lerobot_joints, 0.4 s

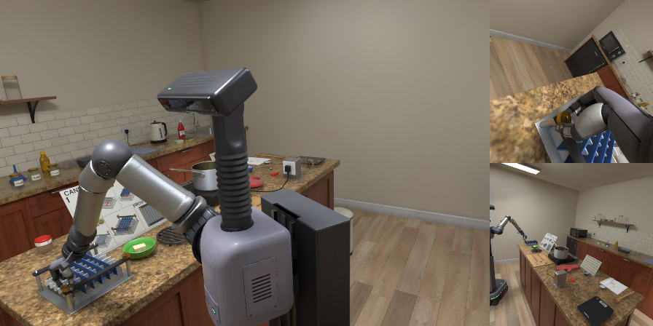R joints 142 11 -39 112 -60 12 72, 440 -441 89, 0 0 -100, 76 -65 0, 11, tips 13 20 105, 13 49 105, 5 37 59, -8 34 52. Torso joints 826. Base. Camera 288 589 657, -40 -88 -26, -90 43 -8
{"j1.pos": 142.4, "j2.pos": 10.5, "j3.pos": -38.9, "j4.pos": 112.2, "j5.pos": -60.4, "j6.pos": 12.0, "j7.pos": 71.6, "grip.pos": 14, "thumb_x.pos": 12.7, "thumb_y.pos": 19.5, "thumb_z.pos": 104.6, "index_x.pos": 13.0, "index_y.pos": 49.1, "index_z.pos": 105.5, "middle_x.pos": 5.1, "middle_y.pos": 37.0, "middle_z.pos": 59.2, "ring_x.pos": -8.2, "ring_y.pos": 33.8, "ring_z.pos": 52.1, "t1.pos": 826.4, "forward.pos": 0.0, "left.pos": 0.0, "turn_left.pos": 0.0}

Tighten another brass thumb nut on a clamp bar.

{"j1.pos": 139.7, "j2.pos": 5.1, "j3.pos": -37.2, "j4.pos": 111.7, "j5.pos": -48.4, "j6.pos": 1.9, "j7.pos": 80.1, "grip.pos": 0, "thumb_x.pos": 14.4, "thumb_y.pos": 39.5, "thumb_z.pos": 98.9, "index_x.pos": 17.2, "index_y.pos": 30.4, "index_z.pos": 97.1, "middle_x.pos": 5.1, "middle_y.pos": 37.0, "middle_z.pos": 56.2, "ring_x.pos": -8.2, "ring_y.pos": 33.8, "ring_z.pos": 50.1, "t1.pos": 826.4, "forward.pos": 0.0, "left.pos": 0.1, "turn_left.pos": 0.0}
